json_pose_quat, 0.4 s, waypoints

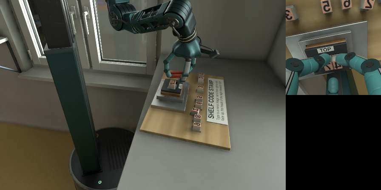R 302 -310 110, -8 5 -100, -95 -29 6, 30, tips 0 -14 152, 12 7 152, -37 21 153. Base. Camera 4 -868 463, 22 79 -57, 96 -27 -1
{"arm": {"position": [0.302, -0.310, 0.110], "rotation": [0.004, 0.802, -0.595, -0.045], "gripper": 0.030, "thumb": [0.000, -0.014, 0.152], "index": [0.012, 0.007, 0.152], "middle": [-0.037, 0.021, 0.153]}, "base": [0.000, 0.000, 0.000]}

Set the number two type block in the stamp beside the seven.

{"arm": {"position": [0.305, -0.356, 0.110], "rotation": [-0.006, 0.631, -0.775, -0.025]}}
